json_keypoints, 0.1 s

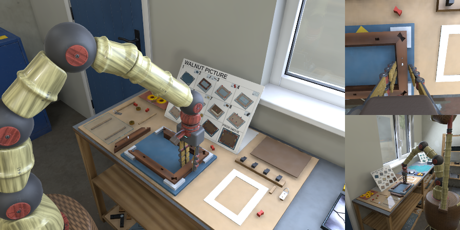R 558 -180 835, 0 -1 -100, -2 -100 1, 37. Camera -37 -628 1597, 61 54 -58, 66 -75 -2
{"arm": {"points": [558.0, -178.8, 955.2, 558.3, -151.3, 835.0, 557.0, -208.0, 835.4]}}

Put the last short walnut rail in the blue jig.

{"arm": {"points": [558.2, -178.7, 956.9, 558.4, -147.7, 836.7, 557.1, -211.5, 837.2]}}
